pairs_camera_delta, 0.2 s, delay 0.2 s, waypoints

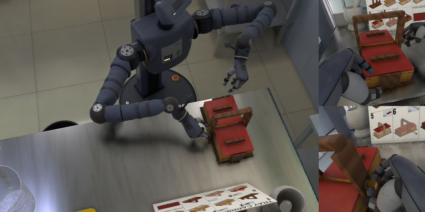R 226 107 1635, 76 15 63, 23 85 -47, 3, tips 17 33 106, 18 58 108, 7 45 63, -10 42 56, -22 41 51. L 323 -90 1706, -48 68 55, -37 -73 58, 18, tips 15 -24 124, 15 -70 125, 6 -44 74, -10 -40 66, -21 -39 59. Base. Camera 2396, 1 -49 -87

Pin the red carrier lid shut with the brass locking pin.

R: position x=+4 y=+0 z=+0 grip=-3 thumb thumb_x=+0 thumb_y=+1 thumb_z=-1 index index_x=+0 index_y=-2 index_z=-1 middle middle_x=+0 middle_y=+0 middle_z=+0 ring ring_x=+0 ring_y=+0 ring_z=+0 little little_x=+1 little_y=-1 little_z=+1 | L: position x=-1 y=+0 z=+1 rotation rx=+0.0 ry=+0.0 rz=+0.5 grip=+1 thumb thumb_x=+0 thumb_y=+1 thumb_z=+0 index index_x=-1 index_y=+0 index_z=+0 middle middle_x=+0 middle_y=+0 middle_z=+0 little little_x=+0 little_y=+0 little_z=+0 | base forward=+1 left=+0 turn_left=+0.0
